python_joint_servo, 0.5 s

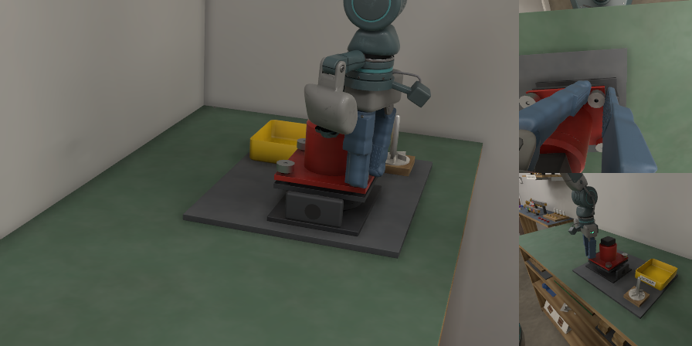R joints -18 34 113 0 32 21, 508 153 91, 1 0 -100, 6 100 0, 25. Torso joints 256. Camera 40 1086 488, 53 -77 -36, -82 -58 4
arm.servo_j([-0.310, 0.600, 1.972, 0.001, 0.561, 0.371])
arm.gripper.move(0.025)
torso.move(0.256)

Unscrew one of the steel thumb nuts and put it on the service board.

arm.servo_j([-0.307, 0.585, 1.985, -0.005, 0.570, -0.102])
arm.gripper.move(0.000)
